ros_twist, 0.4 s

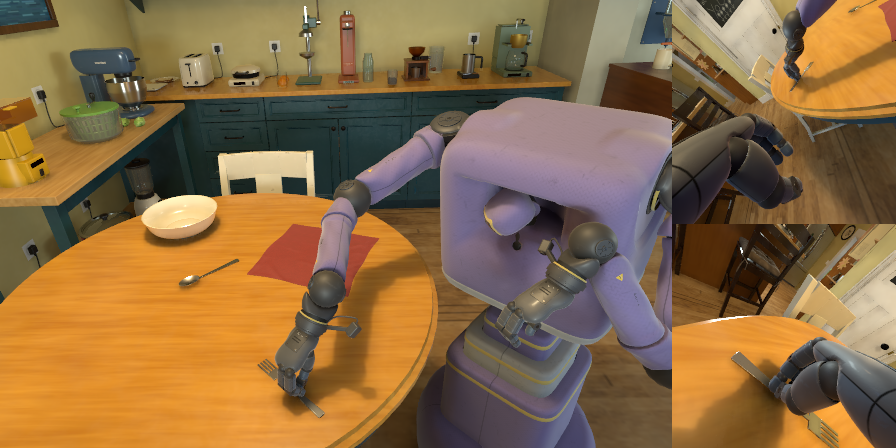R 708 -163 16, 5 0 -100, 100 3 5, 0, tips 17 40 103, 26 42 105, 7 42 105. L 399 118 132, 0 0 -100, -94 34 0, 27, tips 17 -19 105, 26 -61 106, 7 -61 106. Camera 1027 314 699, -59 -64 -49, -72 69 -4

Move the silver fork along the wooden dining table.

right_twist: {linear: {x: 0.001, y: -0.001, z: 0.015}, angular: {x: 0.00, y: 0.00, z: 0.00}}
right_gripper: {position: 0.030}
right_thumb: {thumb_x: -0.010, thumb_y: -0.101, thumb_z: 0.027}
right_index: {index_x: 0.000, index_y: 0.086, index_z: 0.026}
right_middle: {middle_x: 0.000, middle_y: 0.061, middle_z: 0.013}
left_twist: {linear: {x: 0.000, y: 0.000, z: 0.000}, angular: {x: 0.00, y: 0.00, z: 0.00}}
left_gripper: {position: 0.027}
left_thumb: {thumb_x: 0.000, thumb_y: 0.000, thumb_z: 0.000}
left_index: {index_x: 0.000, index_y: 0.000, index_z: 0.000}
left_middle: {middle_x: 0.000, middle_y: 0.000, middle_z: 0.000}
